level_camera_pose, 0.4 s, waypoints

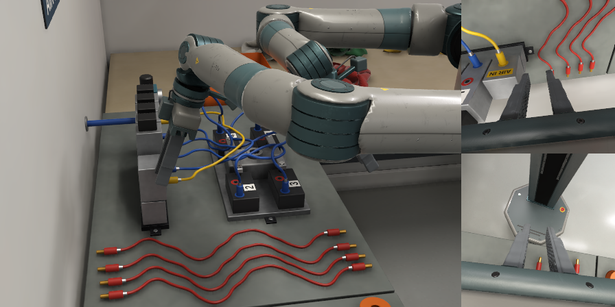R 283 583 1027, 53 84 8, 20 -4 -98, 29. L -137 584 977, -33 94 -4, 15 1 -99, 30. Base. Camera 1583, 0 48 88, 100 0 0
R571646507553584508520496402029 L466646494467594496515501401030 B500500500

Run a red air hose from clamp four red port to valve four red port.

R552670497581557511513500401029 L440670480466594495514500401030
